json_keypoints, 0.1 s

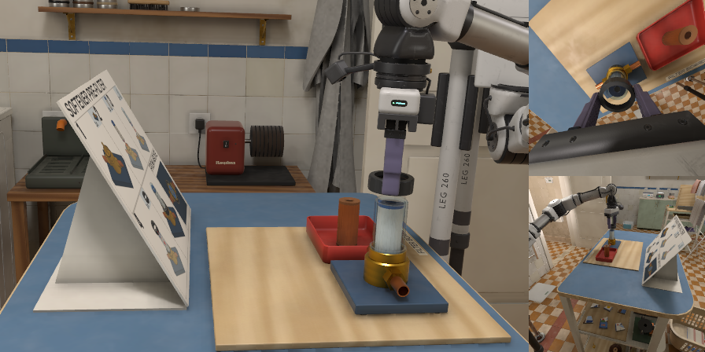R 823 -104 166, 0 -1 -100, -96 -27 0, 58. Base. Camera 1633 107 371, -87 -43 -24, -45 89 3
{"arm": {"points": [823.1, -102.3, 286.3, 860.8, -93.7, 166.2, 786.0, -114.3, 166.4]}, "base": [0.0, 0.0, 0.000]}

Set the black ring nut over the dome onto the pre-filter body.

{"arm": {"points": [823.2, -100.1, 283.2, 857.6, -90.2, 163.2, 789.2, -111.5, 163.2]}, "base": [0.0, -0.1, 0.000]}
